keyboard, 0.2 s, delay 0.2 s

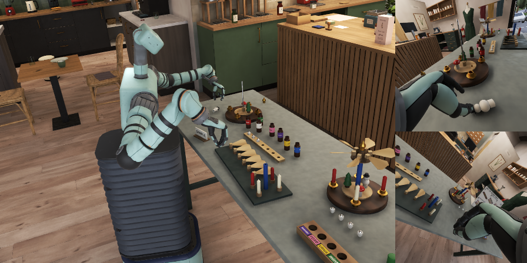R 15 617 1110, 0 100 0, 100 0 2, 0, tips 12 36 104, 18 44 105, 3 41 105. L 49 859 2120, -20 83 -52, -93 0 36, 17, tips 13 -19 104, 13 -60 105, 5 -37 62. Base. Camera 928, -4 45 89, 100 10 0

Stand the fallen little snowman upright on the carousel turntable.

L> f1 k1 e2 x1
